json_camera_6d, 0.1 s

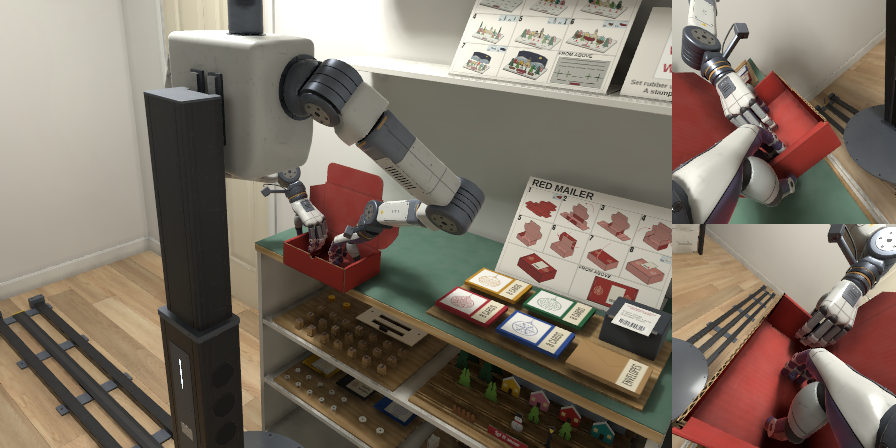R 25 125 1511, -3 91 41, -72 -31 63, 62, tips 15 8 124, 21 85 125, 4 86 125, -12 86 122, -28 88 109. L -90 64 1598, -3 92 40, -70 -31 65, 24, tips 16 -33 123, 21 -71 126, 4 -71 125, -12 -69 121, -27 -68 109. Base. Camera 1590, 4 -92 -40
{"right": {"position": [0.025, 0.125, 1.511], "rotation": [-0.697, 0.272, -0.663, -0.716, -0.308, 0.627], "gripper": 0.062, "thumb": [0.015, 0.008, 0.124], "index": [0.021, 0.085, 0.125], "middle": [0.004, 0.086, 0.125], "ring": [-0.012, 0.086, 0.122], "little": [-0.028, 0.088, 0.109]}, "left": {"position": [-0.090, 0.064, 1.598], "rotation": [-0.713, 0.255, -0.653, -0.700, -0.306, 0.645], "gripper": 0.024, "thumb": [0.016, -0.033, 0.123], "index": [0.021, -0.071, 0.126], "middle": [0.004, -0.071, 0.125], "ring": [-0.012, -0.069, 0.121], "little": [-0.027, -0.068, 0.109]}, "base": [0.000, 0.000, 0.000]}

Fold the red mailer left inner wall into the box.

{"right": {"position": [0.026, 0.139, 1.514], "rotation": [-0.698, 0.262, -0.666, -0.715, -0.299, 0.632], "gripper": 0.047, "thumb": [0.016, 0.016, 0.124], "index": [0.021, 0.085, 0.125], "middle": [0.004, 0.087, 0.127], "ring": [-0.012, 0.086, 0.122], "little": [-0.028, 0.088, 0.109]}, "left": {"position": [-0.091, 0.062, 1.602], "rotation": [-0.713, 0.253, -0.654, -0.700, -0.306, 0.645], "gripper": 0.006, "thumb": [0.016, -0.039, 0.121], "index": [0.021, -0.062, 0.124], "middle": [0.004, -0.069, 0.125], "ring": [-0.012, -0.069, 0.121], "little": [-0.027, -0.067, 0.109]}, "base": [0.000, 0.000, 0.000]}
